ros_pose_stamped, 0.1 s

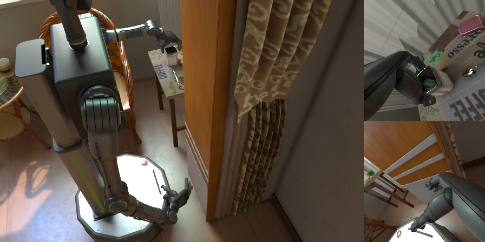R 302 -164 467, -7 92 -39, 99 2 -13, 114, tips 18 -13 147, 25 124 148, 5 124 149, -15 125 145, -34 123 122. L 548 676 715, 1 25 -97, -100 1 0, 95, tips 18 -1 148, 28 -114 149, 8 -113 149, -11 -48 76, -26 -47 68. Camera 140 -957 1950, 17 62 -76, 95 -31 -4
right_pose: {position: {x: 0.3017, y: -0.1636, z: 0.4670}, orientation: {x: -0.609, y: -0.570, z: -0.347, w: 0.430}}
right_gripper: {position: 0.1142}
right_thumb: {thumb_x: 0.0180, thumb_y: -0.0126, thumb_z: 0.1470}
right_index: {index_x: 0.0251, index_y: 0.1242, index_z: 0.1484}
right_middle: {middle_x: 0.0046, middle_y: 0.1245, middle_z: 0.1492}
right_ring: {ring_x: -0.0150, ring_y: 0.1253, ring_z: 0.1448}
right_little: {little_x: -0.0338, little_y: 0.1234, little_z: 0.1222}
left_pose: {position: {x: 0.5480, y: 0.6755, z: 0.7152}, orientation: {x: -0.698, y: 0.705, z: 0.089, w: 0.092}}
left_gripper: {position: 0.0946}
left_thumb: {thumb_x: 0.0178, thumb_y: -0.0014, thumb_z: 0.1477}
left_index: {index_x: 0.0281, index_y: -0.1143, index_z: 0.1494}
left_middle: {middle_x: 0.0075, middle_y: -0.1134, middle_z: 0.1492}
left_ring: {ring_x: -0.0115, ring_y: -0.0478, ring_z: 0.0759}
left_little: {little_x: -0.0255, little_y: -0.0467, little_z: 0.0684}

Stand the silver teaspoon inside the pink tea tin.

right_pose: {position: {x: 0.3018, y: -0.1639, z: 0.4670}, orientation: {x: -0.608, y: -0.570, z: -0.347, w: 0.430}}
right_thumb: {thumb_x: 0.0180, thumb_y: -0.0128, thumb_z: 0.1472}
right_index: {index_x: 0.0250, index_y: 0.1241, index_z: 0.1484}
right_middle: {middle_x: 0.0046, middle_y: 0.1239, middle_z: 0.1492}
right_ring: {ring_x: -0.0149, ring_y: 0.1254, ring_z: 0.1448}
right_little: {little_x: -0.0338, little_y: 0.1235, little_z: 0.1222}
left_pose: {position: {x: 0.5477, y: 0.6756, z: 0.7436}, orientation: {x: -0.698, y: 0.705, z: 0.089, w: 0.092}}
left_gripper: {position: 0.0966}
left_thumb: {thumb_x: 0.0179, thumb_y: 0.0005, thumb_z: 0.1477}
left_index: {index_x: 0.0280, index_y: -0.1133, index_z: 0.1494}
left_middle: {middle_x: 0.0075, middle_y: -0.1124, middle_z: 0.1492}
left_ring: {ring_x: -0.0115, ring_y: -0.0478, ring_z: 0.0779}
left_little: {little_x: -0.0255, little_y: -0.0465, little_z: 0.0699}
